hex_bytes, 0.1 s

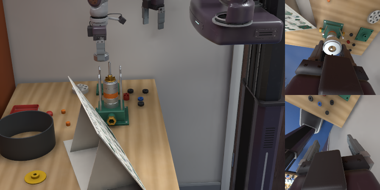R 44 539 1844, 0 100 0, -63 0 77, 94. L -165 574 1547, 0 100 0, -7 0 100, 59. Base. Camera 855, 0 44 90, 100 1 0

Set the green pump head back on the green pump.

80080080080080080000079C8028398008008007A7800800800
